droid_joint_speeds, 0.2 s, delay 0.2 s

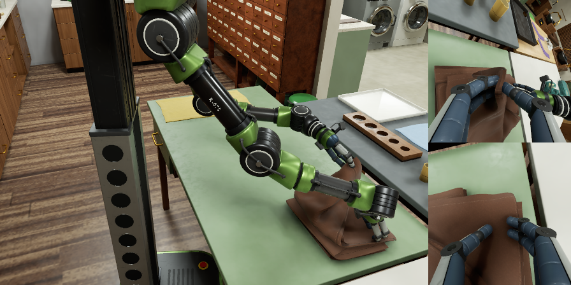R joints 14 31 45 48 -83 47, 685 -259 856, 37 12 -92, 21 -98 -4, 24, tips 0 -21 145, 12 20 147, -12 20 147. L joints -18 11 79 81 -43 65, 653 -79 983, 63 -46 -62, -1 -81 59, 2, tips 0 10 143, 12 -8 145, -12 -10 145. Torso joints 733. Base. Camera 136 -1063 1687, 5 85 -52, 100 -6 0

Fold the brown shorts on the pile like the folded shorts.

[0.00, 0.00, 0.00, 0.00, 0.00, 0.00, 0.77, 0.000, 0.000, 0.000, 0.000, 0.000, 0.000, 0.000, 0.000, 0.000, -0.06, 0.01, 0.12, -0.92, 0.04, 0.81, 1.00, 0.000, 0.000, 0.000, 0.000, 0.000, 0.000, 0.000, 0.000, 0.000, 0.000, 0.000, 0.000, 0.00]
